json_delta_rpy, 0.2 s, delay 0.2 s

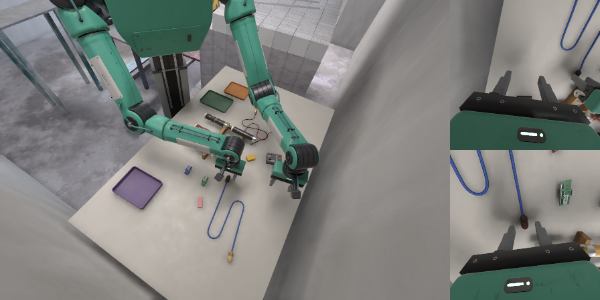R 534 114 40, -1 0 -100, -63 -78 0, 44. L 675 265 131, 0 -1 -100, -61 -79 1, 59. Base. Camera 880 -74 822, -50 23 -83, 33 94 6

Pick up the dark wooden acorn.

{"right": {"position": {"x": 0.1, "y": -0.3, "z": -7.2}}}
